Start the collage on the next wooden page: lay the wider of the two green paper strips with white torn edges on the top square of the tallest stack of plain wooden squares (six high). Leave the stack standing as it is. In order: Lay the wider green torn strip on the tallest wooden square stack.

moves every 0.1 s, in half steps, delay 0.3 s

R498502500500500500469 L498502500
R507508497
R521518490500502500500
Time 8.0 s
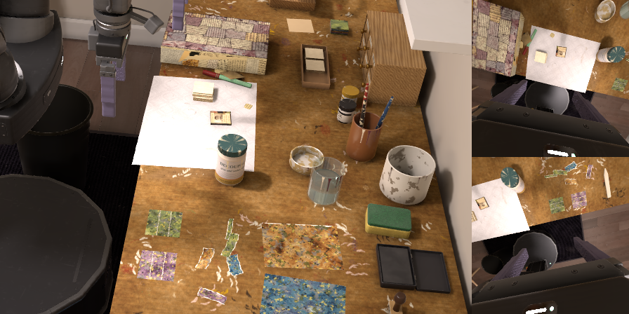C540 R461731562500600500496500400110e379647572 L488734648500600500496500400110e416649689

R537534481500504500500 L500502500
R556550473500504500500
R569560467500504500500
R575564464500506498500
R579566463500506498500
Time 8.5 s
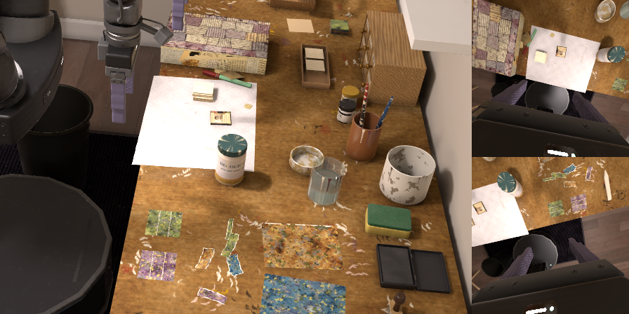C540 R469738558499600500494500400079e389648564 L488734648500600500496500400110e416649689

R580568463500506498500
R578568461498506498500
R578568461497506496500
R579568463499506496500
R578568461500506498500
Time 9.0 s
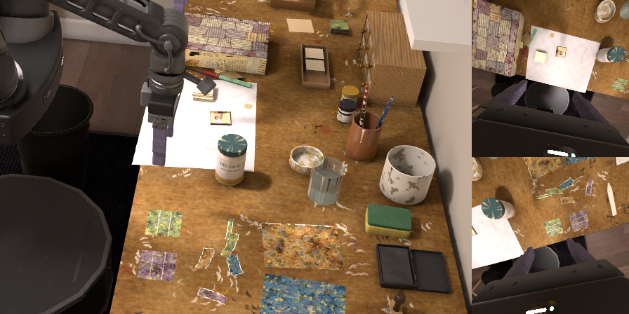C540 R491756547499600500488500401079e412661547 L488734648500600500496500400110e416649689

R577568463498506498500
R575570464498506498500
R573574464497506496500
R569578467499506496500e560586497
R554578476
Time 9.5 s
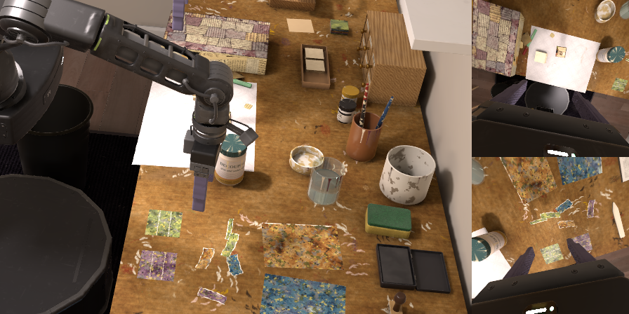C540 R512775537498600501483500401079e433680541 L488734648500600500496500400110e416649689

R532574484
R515558491
R506540497
R502522500
hold
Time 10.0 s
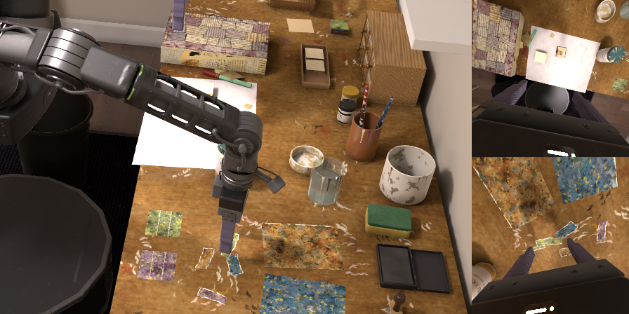C540 R524795531499600501480501402079e445700542 L488734648500600500496500400110e416649689

hold
hold
R498502500
R499506504
R499508506500498500500
R499508506
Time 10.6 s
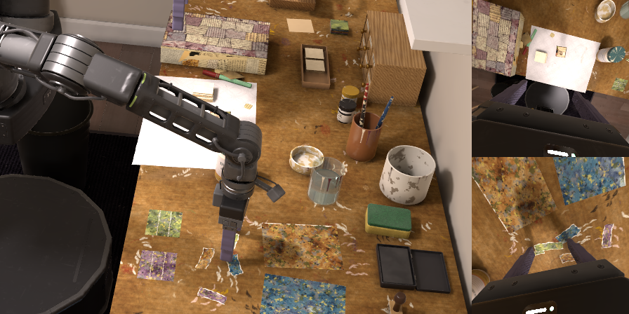C540 R525798531500600500480500402079e446701542 L488734648500600500496500400110e416649689

R501506504500498500500
R500508502
R498508502
R498510500
R498512500
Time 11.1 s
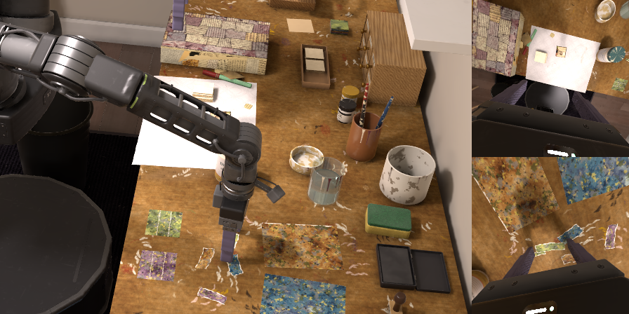C540 R525799532500600500482500402079e447702542 L488734648500600500496500400110e416649689

R498500500500500500500
hold
hold
hold
hold
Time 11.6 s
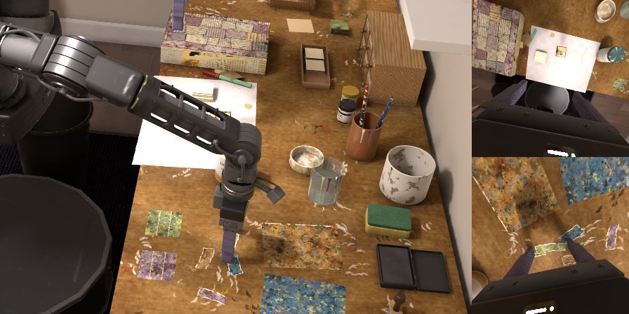C540 R525800532500600500482500402079e447702542 L488734648500600500496500400110e416649689

hold
R498504502
R498506502500500500483
hold
hold
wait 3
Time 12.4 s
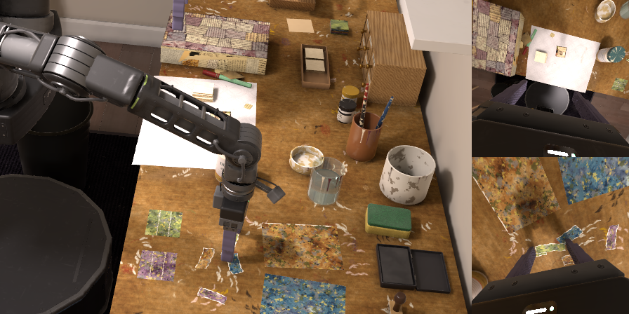C540 R525800532500600500482500402064e447702542 L488734648500600500496500400110e416649689

R498504500
R498496500
R498486500500500500490
R498474502500500500490
R498468502500500500490
R498468500
R498474500500500500490
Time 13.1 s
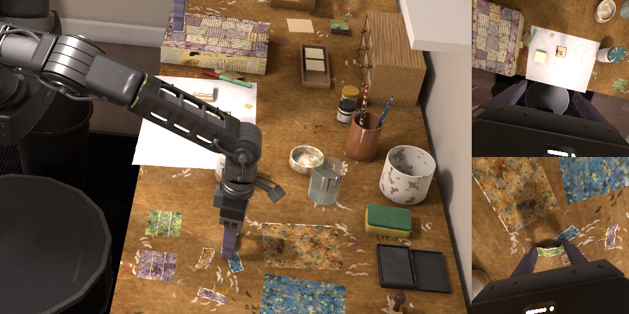C540 R525798532500600500482500402062e446700542 L488734648500600500496500400110e416649689

R498484500500500500492
hold
hold
hold
hold
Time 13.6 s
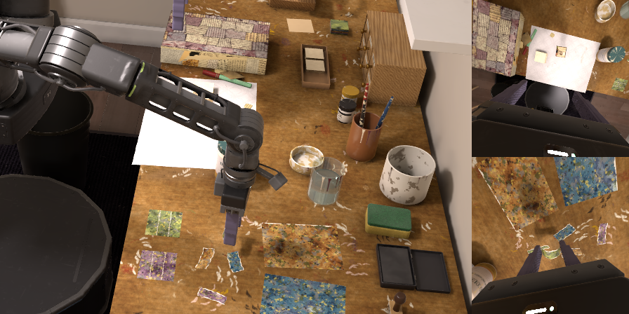C540 R525791532500600500482500402044e445697543 L488734648500600500496500400110e416649689

hold
R498502500
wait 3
R488498514500502500500 L499502516
R475496529500504500500 L498502535
R458492547500508500500 L500500557
R446490561500510500500 L501500573
R440486572500510500500 L500502586
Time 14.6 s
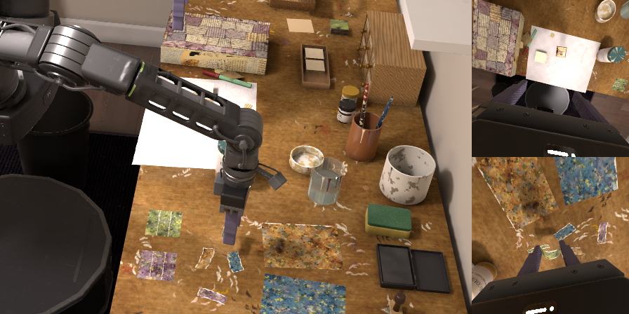C540 R523791534500600500481500402044e443694542 L488734651500600500496500400110e416649691

R437488579500512500500 L501502591
R442490584500514500500e470450516 L501500593
R449492589502512502500 L503500593
R458494593502512502500 L503502591
R467496598500512502500 L501502593
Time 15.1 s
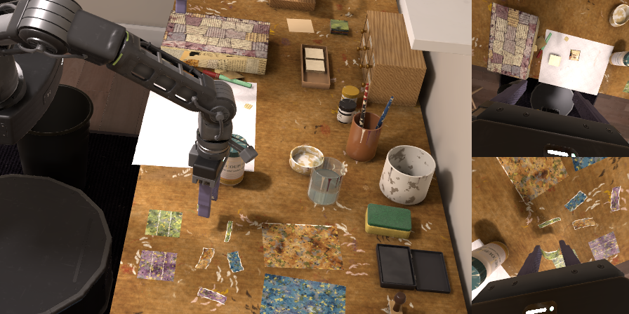C540 R508788553501600499471499404044e434678545 L489734672500600500496500400110e411649701

R476498598500512500500 L501502593
R482500599502512500500 L503502591
R489500602502514500500 L503502591
R492500601500514502500 L502502589
R495502603500512502500e527504538 L501502579
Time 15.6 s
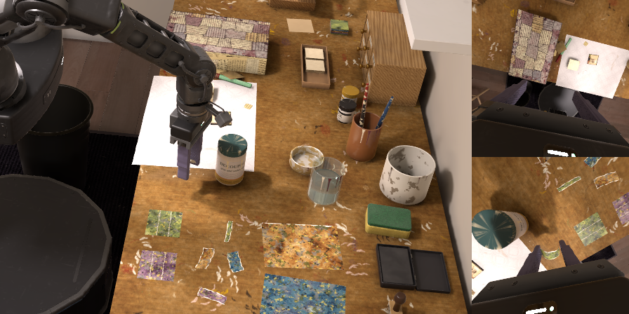C540 R499786579500600499459500409044e435671554 L490734698500600500496500400110e408650707

R499502602502512500500e528508540 L502500565
R503502601502512500500e527508548 L500502545
R505502601500512500500e528512554 L499502527
R509500600500512500500e529514556 L498500513
R513500599500512498500e527518558 L499500504
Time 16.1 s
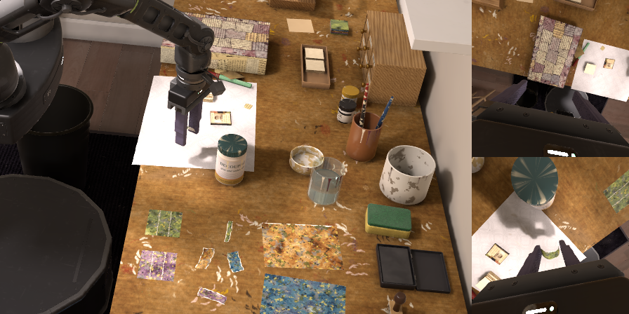C540 R498786608500600500448500415044e443673567 L491733719500600500496500400110e409651710

R514502599502512498500
R515504601502512500500
R515504601500510500500
R514506597500508498500
R513510591
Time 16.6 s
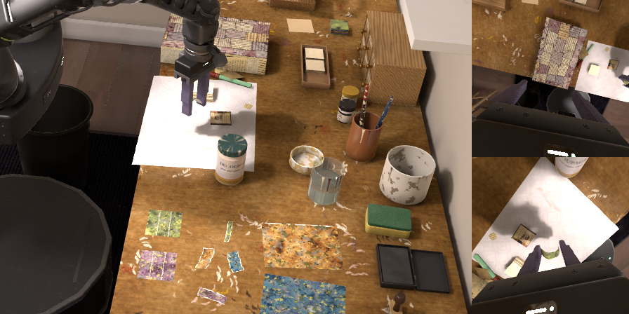C540 R501786636500600500438500421044e451679584 L491734722500600500496500400110e409651710

R509516582
R506524562502500500500
R504528544
R502524522
R499518506
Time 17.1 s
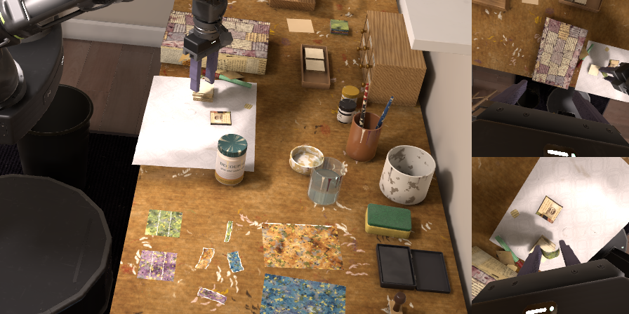C540 R504789661499600499434499425044e455690603 L491734722500600500496500400110e409651710

R500512500
R500508500
hold
hold
hold
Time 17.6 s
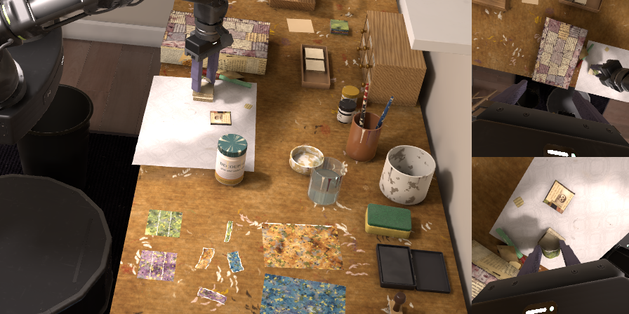C540 R505794665500600500434499425044e456693606 L491734722500600500496500400110e409651710

hold
L498502498
L497502496
hold
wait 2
R498502498
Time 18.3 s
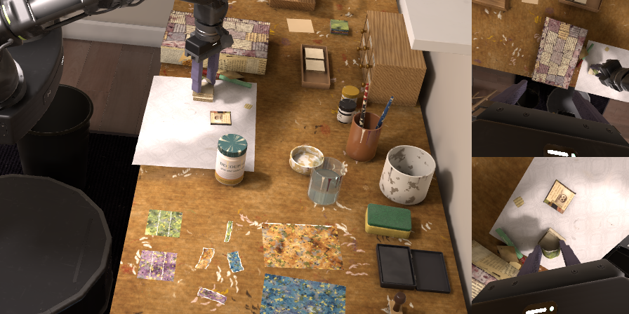C540 R505794665500600500434500425044e456693606 L491734722500600500496500400110e409651710

R498504498500500500540
R500504498500500500540
R500502500500500500540
R498500500500500500540
R498500500500500500538
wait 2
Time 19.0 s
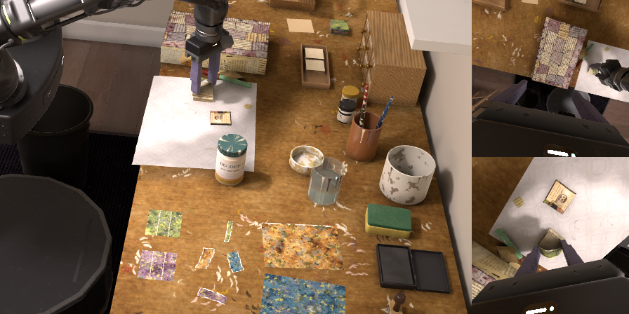C540 R505795665500600500434500425060e456693606 L491734722500600500496500400110e409651710

hold
hold
hold
R498500498
R498490498
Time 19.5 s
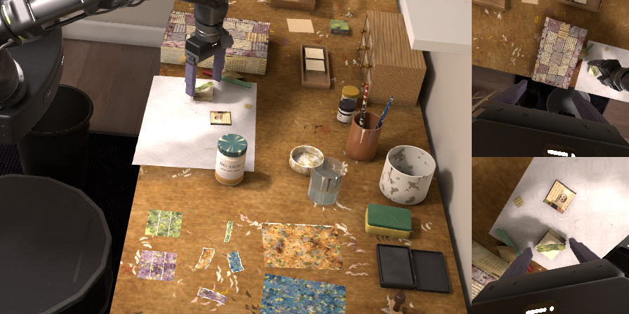C540 R505795665499600500434499425089e456693606 L491734722500600500496500400110e409651710

R498476498e498488488
R498460498
R493446493
R479436484
R464434472
R457440465
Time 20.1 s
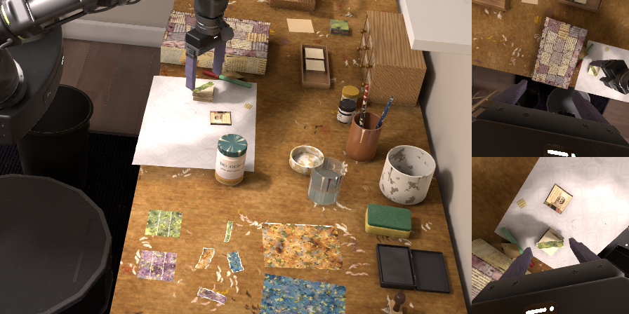C540 R504786665500600500434500425089e455689603 L491734722500600500496500400110e409651710

R457452465500500500500
R466466472
R478478482
R488492490
hold
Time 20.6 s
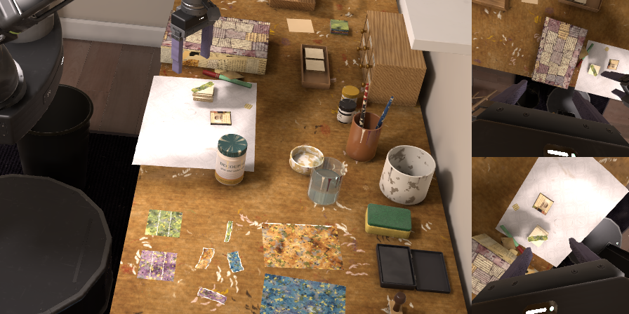C540 R495771657501600500435501424089e447674593 L491734722500600500496500400110e409651710

hold
hold
hold
hold
hold
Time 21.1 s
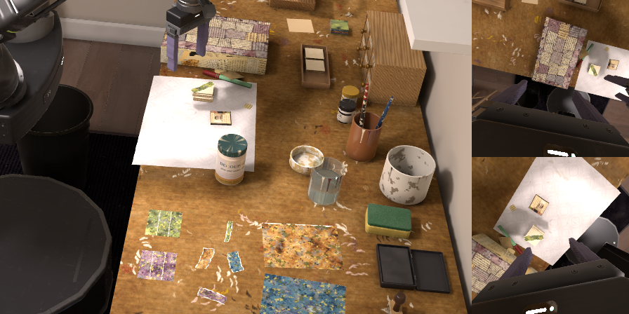C540 R493770655500600500434500424089e446673592 L491734722500600500496500400110e409651710

hold
hold
hold
hold
hold
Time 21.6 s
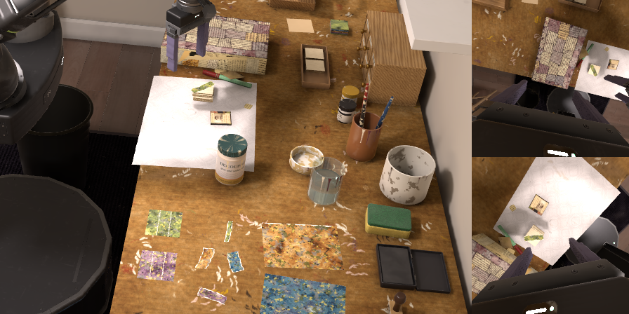C540 R493770655500600500434500424089e446673592 L491734722500600500496500400110e409651710

done
